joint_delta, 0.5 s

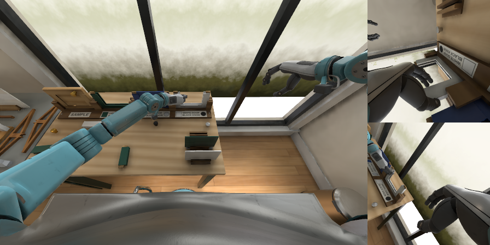R joints 29 66 -11 116 70 -65 9, 486 -336 319, 19 8 -98, 91 37 20, 43, tips 15 18 124, 23 76 125, 6 76 125. L joints 47 19 -59 73 44 -22 -66, 628 38 128, 83 0 -56, -1 100 -2, 42, tips 14 -16 124, 24 -74 125, 7 -73 125. Torso joints 388. Base. Head 0 56. Camera 114 0 632, 56 0 -83, 0 -100 0

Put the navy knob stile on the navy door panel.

R500500500500500500500499t500500500i500500500m500500500 L330566653763347341710506t500500500i500495500m500494500 B500500500
